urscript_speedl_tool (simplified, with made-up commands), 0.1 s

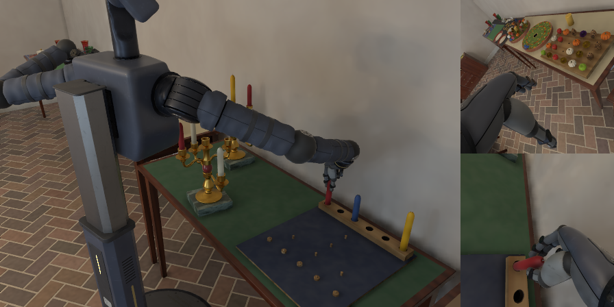R 368 773 1236, 0 100 -3, -7 3 100, 16, tips 15 26 124, 24 57 126, 6 57 125, -10 40 66, -22 39 59. L -642 466 1567, 0 100 0, 19 0 -98, 96, tips 15 12 123, 21 -106 124, 4 -106 125, -13 -107 122, -28 -104 102. Camera 889, -1 45 89, 100 3 0

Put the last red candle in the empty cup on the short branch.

right: speedl(in_tool([0.000, 0.001, -0.016, 0.00, 0.00, 0.00]), a=5)
right: rq_move(255)
right: set_thumb([0.000, 0.000, 0.000])
right: set_index([0.000, 0.000, 0.000])
right: set_middle([0.000, -0.016, -0.007])
right: set_ring([0.000, 0.000, 0.000])
right: set_little([0.000, 0.000, 0.000])
left: speedl(in_tool([0.000, 0.000, 0.000, 0.00, 0.00, 0.00]), a=5)
left: rq_move(0)
left: set_thumb([0.000, 0.000, 0.000])
left: set_index([0.000, 0.000, 0.000])
left: set_middle([0.000, 0.000, 0.000])
left: set_ring([0.000, 0.000, 0.000])
left: set_little([0.000, 0.000, 0.000])
